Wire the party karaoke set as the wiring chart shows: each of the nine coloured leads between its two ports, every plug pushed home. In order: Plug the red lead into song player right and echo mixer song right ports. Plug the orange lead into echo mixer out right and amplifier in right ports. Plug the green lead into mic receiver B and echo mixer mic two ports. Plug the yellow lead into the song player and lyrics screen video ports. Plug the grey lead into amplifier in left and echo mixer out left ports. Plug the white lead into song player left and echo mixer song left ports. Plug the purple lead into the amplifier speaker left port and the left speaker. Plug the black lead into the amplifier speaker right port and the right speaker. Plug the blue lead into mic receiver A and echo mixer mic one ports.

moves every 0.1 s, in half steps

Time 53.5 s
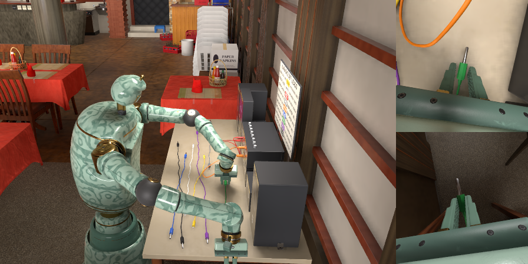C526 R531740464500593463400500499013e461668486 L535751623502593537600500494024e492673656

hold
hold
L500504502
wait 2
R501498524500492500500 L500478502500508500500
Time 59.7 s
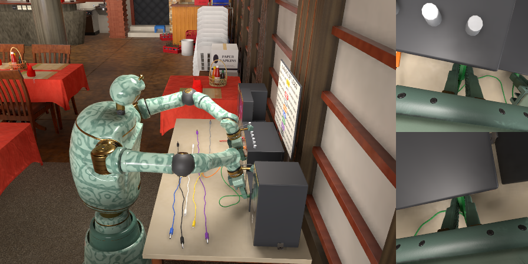C526 R556739580537593499496500400013e487669532 L557716624536593499497500400013e490653678

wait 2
R510500499 L510500503
R502500498498500496511 L502500502500500496511
R500500498 L500500502
hold
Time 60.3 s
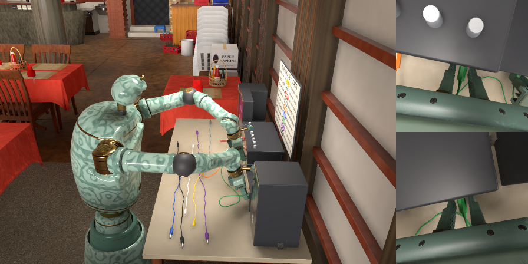C526 R557739580538592498496499400024e487668531 L558716625537593499497500400024e490652679

hold
hold
hold
hold
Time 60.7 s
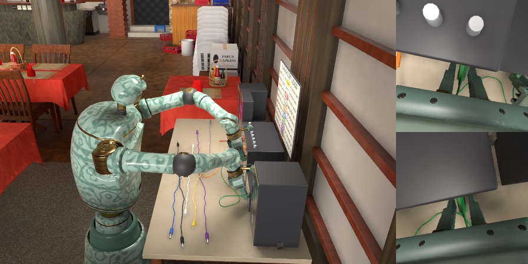C526 R557739580538592498496500400024e487668531 L558716624538593499497500400024e489652679

R486480502500502500500 L486478500500498500500
R468462502500506498500 L468460502500496498500
R442458499500514496500 L437456505500488498500
R422468497500524496500 L414470510500480498500
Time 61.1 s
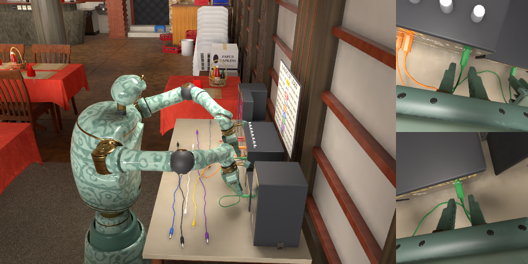C526 R548733580540592496489500401024e486663527 L549709625539592501502500400024e487647683

R423480491500532496500 L415482524500472496500
R433488484498534496500 L431490542501466494500
R444496475496536496500 L449496557501462494500
R453500470496536496500 L462498564500462496500e481492540
